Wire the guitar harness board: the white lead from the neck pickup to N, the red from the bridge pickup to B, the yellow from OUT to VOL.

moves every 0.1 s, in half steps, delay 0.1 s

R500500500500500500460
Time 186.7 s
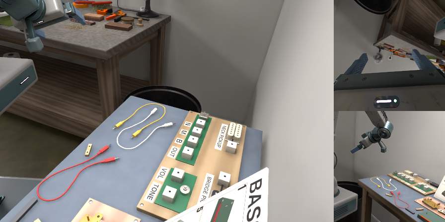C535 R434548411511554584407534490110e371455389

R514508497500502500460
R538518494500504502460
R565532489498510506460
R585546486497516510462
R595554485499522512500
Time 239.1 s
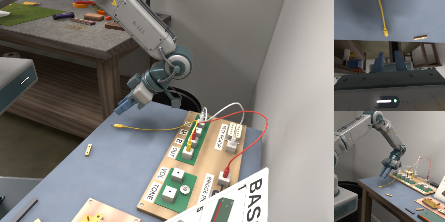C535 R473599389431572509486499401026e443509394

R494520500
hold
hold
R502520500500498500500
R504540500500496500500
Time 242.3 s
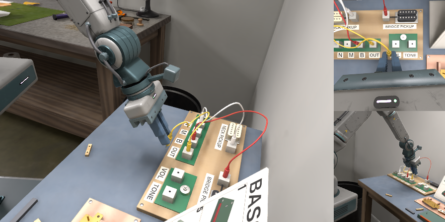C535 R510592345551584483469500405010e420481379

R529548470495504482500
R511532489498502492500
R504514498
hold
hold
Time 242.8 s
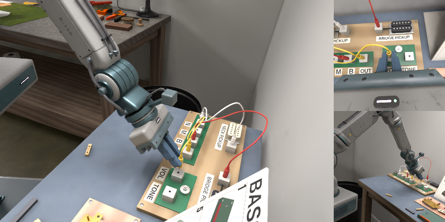C535 R516600339561576478466500406010e425489371

R498510502
R496516502
R496516500
R498510500
R500506500
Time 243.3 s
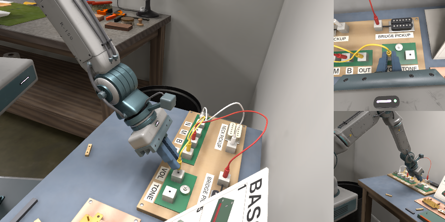C535 R515602339561577478466500406010e426490370

R502504500
R502504500
R500506502
R498506500
R500508500
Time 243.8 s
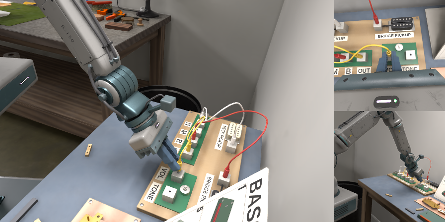C535 R515603339561576478466500406010e427491370

R500512500
R500516500
hold
R500510500
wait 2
R500514500
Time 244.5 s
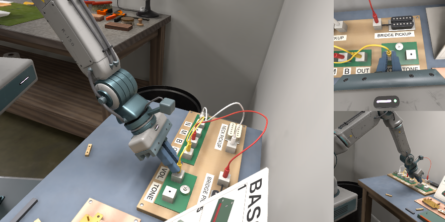C535 R515605339561576478466500406010e427492369

R502518500500500504500
R502522500502500506500
R500522500502500506500
R500522500
R502522500502500502500
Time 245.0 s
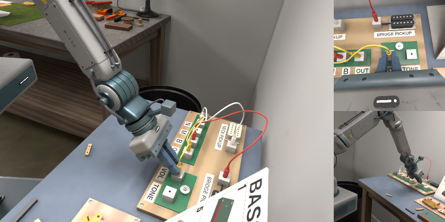C535 R515606339560577478466500406010e428493369

R502516500
R500506500500500502500
R500502500
R500498500
hold
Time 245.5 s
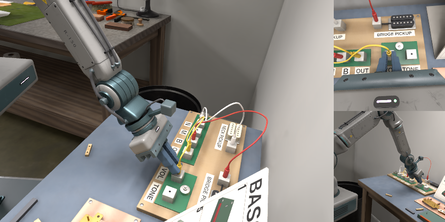C535 R515606339560577478466499406010e428492370

hold
R500498500500500500516
hold
hold
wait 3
R492492502
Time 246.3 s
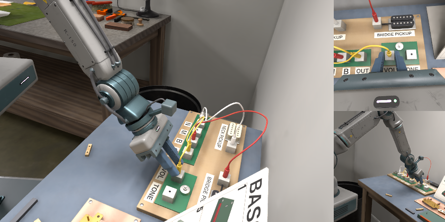C535 R516605339560577478466499406026e428492370

R480476507
R465456514
R447440519
R433432523500500500534
R423432526
